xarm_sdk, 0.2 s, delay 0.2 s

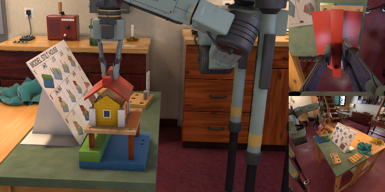R 573 263 251, 1 0 -100, -100 8 -1, 19. Base. Camera 485 1316 510, -1 -95 -30, -100 1 1
arm.set_servo_cartesian([572.7, 262.7, 250.9, -179.6, 0.1, -94.4])
arm.set_gripper_position(137)
base.move(0.0, 0.0, 0.0)

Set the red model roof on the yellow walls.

arm.set_servo_cartesian([572.0, 262.2, 240.7, -179.6, 0.0, -95.4])
arm.set_gripper_position(68)
base.move(-0.1, 0.1, 0.0)
